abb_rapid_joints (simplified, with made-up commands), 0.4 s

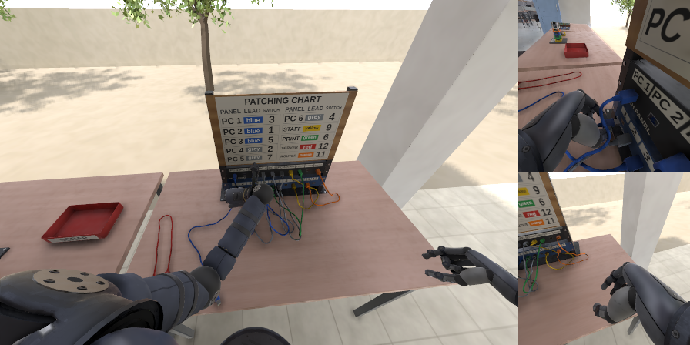R joints -14 45 25 119 75 -66 27, 444 -332 995, 9 64 -77, 99 -14 0, 17, tips 15 24 124, 15 70 125, 6 43 74, -10 40 66, -21 39 60. L joints 21 -1 -12 86 -50 -99 131, 575 303 881, 57 29 -77, 46 -89 0, 4, tips 14 -34 123, 16 -61 124, 7 -45 63, -10 -43 56, -22 -42 51. Torso joints 753. Base. Head 20 42. Camera 128 28 1471, 70 25 -67, 34 -94 0
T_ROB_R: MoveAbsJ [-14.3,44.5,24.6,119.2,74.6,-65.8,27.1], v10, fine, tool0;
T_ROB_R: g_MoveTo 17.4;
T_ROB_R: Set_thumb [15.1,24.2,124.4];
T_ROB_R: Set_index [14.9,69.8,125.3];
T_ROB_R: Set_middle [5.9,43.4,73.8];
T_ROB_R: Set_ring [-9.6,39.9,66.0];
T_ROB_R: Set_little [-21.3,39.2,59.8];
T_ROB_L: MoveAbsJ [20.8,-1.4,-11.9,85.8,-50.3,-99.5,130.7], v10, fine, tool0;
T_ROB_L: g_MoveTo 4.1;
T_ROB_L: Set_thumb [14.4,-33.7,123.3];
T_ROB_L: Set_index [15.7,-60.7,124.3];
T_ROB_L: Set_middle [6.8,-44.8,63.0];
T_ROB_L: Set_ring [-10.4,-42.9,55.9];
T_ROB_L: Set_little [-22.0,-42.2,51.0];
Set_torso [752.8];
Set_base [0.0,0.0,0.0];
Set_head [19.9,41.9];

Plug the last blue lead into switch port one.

T_ROB_R: MoveAbsJ [-14.1,44.6,24.4,119.1,74.6,-65.8,27.2], v10, fine, tool0;
T_ROB_R: g_MoveTo 16.9;
T_ROB_R: Set_thumb [15.0,24.3,124.4];
T_ROB_R: Set_index [14.8,69.6,125.1];
T_ROB_R: Set_middle [5.7,43.7,74.1];
T_ROB_R: Set_ring [-9.7,40.4,65.7];
T_ROB_R: Set_little [-21.1,39.3,59.9];
T_ROB_L: MoveAbsJ [23.1,-1.6,-11.2,82.4,-50.1,-98.6,131.5], v40, fine, tool0;
T_ROB_L: g_MoveTo 0.0;
T_ROB_L: Set_thumb [15.7,-38.7,122.0];
T_ROB_L: Set_index [16.5,-55.1,122.6];
T_ROB_L: Set_middle [6.8,-44.9,63.1];
T_ROB_L: Set_ring [-10.6,-43.2,55.7];
T_ROB_L: Set_little [-21.6,-42.2,51.1];
Set_base [0.2,0.0,0.0];
